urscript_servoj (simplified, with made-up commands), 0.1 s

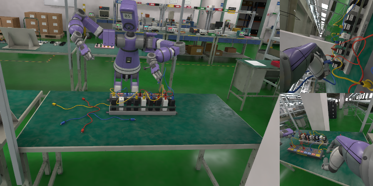R joints 39 130 -31 122 2 29 152, 406 -290 267, -5 63 -77, 100 3 -3, 9, tips 17 30 107, 18 64 108, 6 44 74, -10 40 66. L joints 122 44 -105 113 20 -77 55, 617 188 180, 45 52 -73, -88 37 -28, 2, tips 18 -34 106, 19 -57 108, 7 -45 63, -11 -44 55. Torso joints 415. Base. Camera 1961 -155 692, -90 14 -40, 12 99 7
right: servoj([0.6834, 2.2658, -0.5363, 2.1291, 0.0364, 0.5092, 2.6564])
right: rq_move(231)
right: set_thumb([0.017, 0.030, 0.107])
right: set_index([0.018, 0.064, 0.108])
right: set_middle([0.006, 0.044, 0.074])
right: set_ring([-0.010, 0.040, 0.066])
left: servoj([2.1214, 0.7698, -1.8394, 1.9802, 0.3499, -1.3416, 0.9561])
left: rq_move(250)
left: set_thumb([0.018, -0.034, 0.106])
left: set_index([0.019, -0.057, 0.108])
left: set_middle([0.007, -0.045, 0.063])
left: set_ring([-0.011, -0.044, 0.055])
set_torso([0.415])
set_base([0.000, 0.000, 0.0000])

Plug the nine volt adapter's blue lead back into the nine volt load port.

right: servoj([0.6846, 2.2663, -0.5367, 2.1292, 0.0367, 0.5096, 2.6565])
right: set_thumb([0.018, 0.030, 0.107])
right: set_middle([0.006, 0.043, 0.073])
left: servoj([2.1377, 0.7454, -1.9123, 2.0223, 0.3038, -1.3574, 0.8839])
left: rq_move(255)
left: set_thumb([0.019, -0.043, 0.102])
left: set_index([0.020, -0.049, 0.103])
set_base([0.000, 0.000, -0.0001])
